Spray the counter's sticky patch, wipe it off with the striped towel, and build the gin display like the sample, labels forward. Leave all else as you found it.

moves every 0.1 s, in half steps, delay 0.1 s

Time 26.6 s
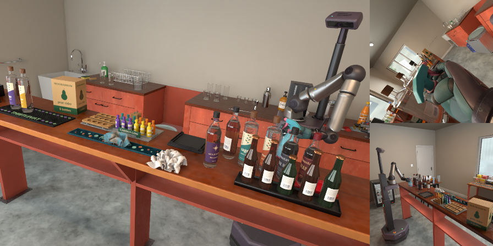C521 R644621564411500455455500589043t515517624i521576625m504575624r488572622l472575609e726546590

B500507500
B500506500
B500504500
B500503500
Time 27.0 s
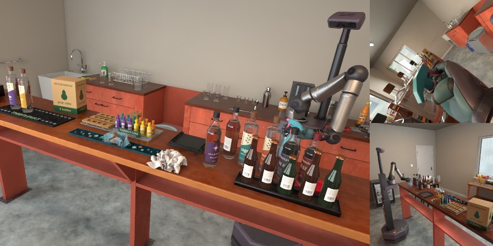C521 R646621563411500455455500589043t515517624i521576625m504575624r488572622l472575609e729546589

hold
hold
B500501500
B500503500
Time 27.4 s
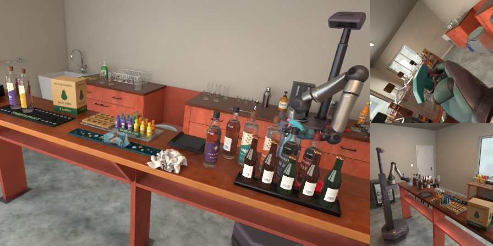C521 R646621563411500455455500589043t515517624i521576625m504575624r488572622l472575609e729546589

B500506500
B500508500
B500509500
B500509500
